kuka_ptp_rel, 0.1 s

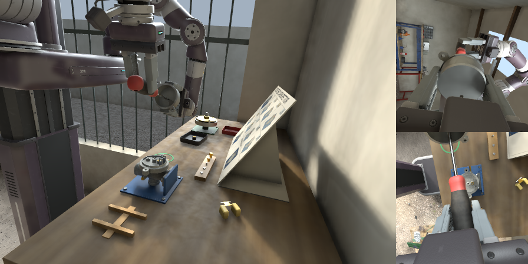R joints -7 2 25 126 28 29 -110, 318 -105 268, -1 23 -97, 100 3 -1, 33. L joints 17 52 63 71 -108 -106 84, 310 51 219, 1 -95 31, 0 31 95, 70. Torso joints 852. Base. Camera 558 -514 325, -24 92 -32, 96 28 9

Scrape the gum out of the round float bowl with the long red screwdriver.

R: PTP_REL {A1 -0.06, A2 -1.32, A3 0.61, A4 1.34, A5 0.61, A6 -0.61, A7 -0.63}
R: GRIP(0.0)
L: PTP_REL {A1 0.05, A2 -0.14, A3 0.14, A4 0.14, A5 -0.10, A6 0.05, A7 -0.20}
L: GRIP(60.1)
